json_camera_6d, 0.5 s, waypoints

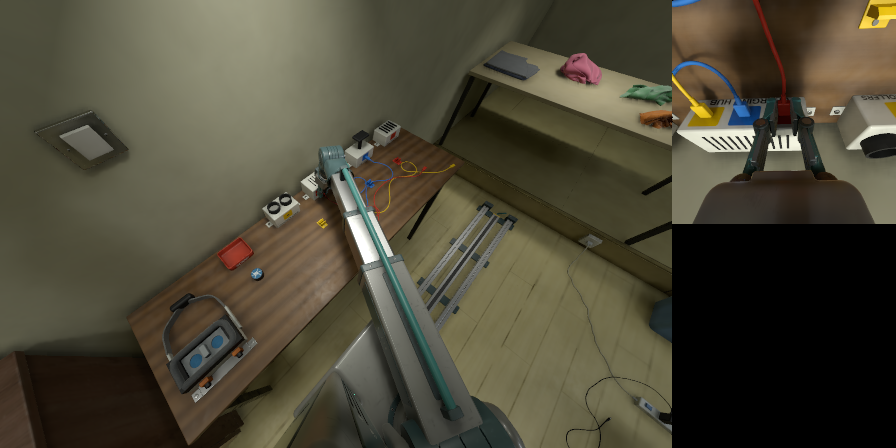R -56 -132 927, -18 36 92, -70 61 -37, 16. Base. Camera 768, 0 -53 -85
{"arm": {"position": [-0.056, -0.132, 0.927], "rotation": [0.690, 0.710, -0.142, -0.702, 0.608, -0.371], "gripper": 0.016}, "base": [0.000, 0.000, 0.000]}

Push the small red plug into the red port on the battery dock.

{"arm": {"position": [-0.054, -0.132, 0.923], "rotation": [0.690, 0.709, -0.144, -0.702, 0.608, -0.371], "gripper": 0.026}, "base": [0.000, 0.000, 0.000]}
